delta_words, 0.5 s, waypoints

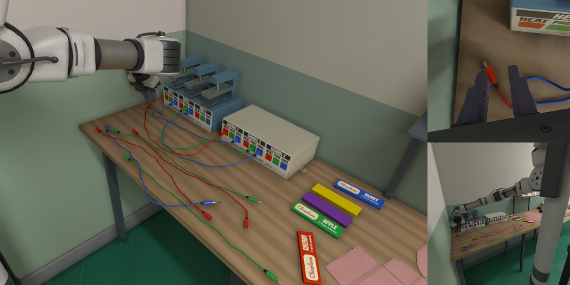R -217 583 1107, 15 94 32, 90 1 -44, 23. Base. Camera 631, 4 58 82, 100 -6 0

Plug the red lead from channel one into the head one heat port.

R left 11 down 14 away 3 ccw 13 B500500500
